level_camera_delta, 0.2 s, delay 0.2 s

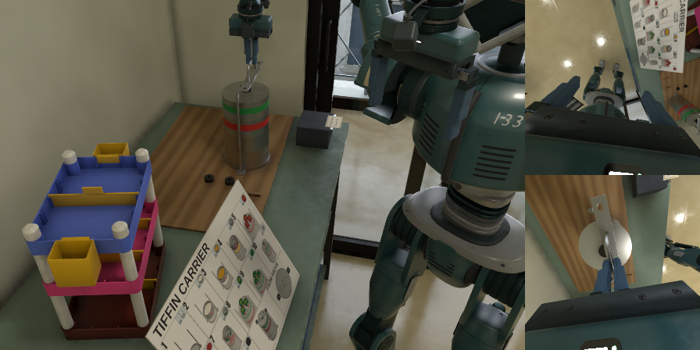R -35 564 1309, 0 100 1, 98 0 -21, 7. L 199 329 583, 0 100 0, -67 0 74, 110. Base. Camera 916, 0 60 80, 100 1 0

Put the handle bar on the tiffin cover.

R478509506500500500494 L499500500 B500500500
